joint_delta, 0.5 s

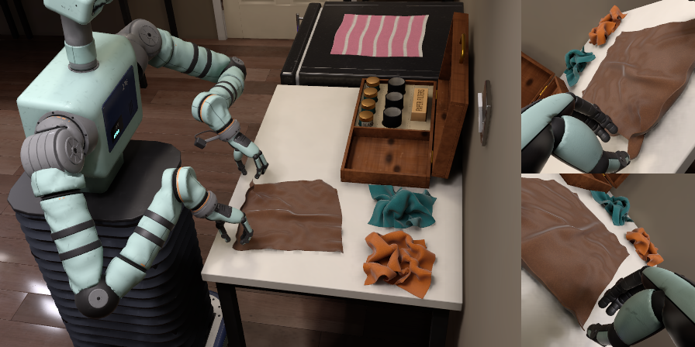R joints 22 37 -34 137 54 -117 87, 385 -146 42, 0 0 -100, 99 13 0, 22, tips 13 22 105, 18 56 105, 3 57 105. L joints 44 43 -59 137 60 -119 112, 370 89 47, 0 1 -100, -98 18 0, 23, tips 13 -21 104, 18 -57 105, 3 -57 105. Torso joints 242. Base. Camera 770 -1158 1087, -22 75 -62, 97 21 -10

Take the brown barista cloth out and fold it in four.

R499451467485462452553498t500500500i500499500m500499500 L484477484475464489528500t500500500i500500500m500501500 B500500500
